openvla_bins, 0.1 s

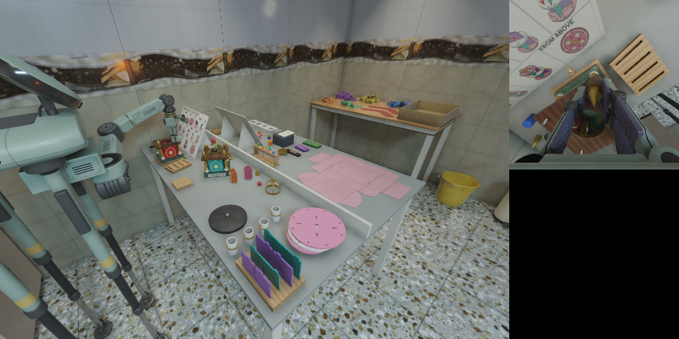R -516 -205 1396, 4 86 51, 4 51 -86, 23. Base. Camera 663, -4 -86 -51

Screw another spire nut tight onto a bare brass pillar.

128 128 128 130 165 150 29 128 128 128
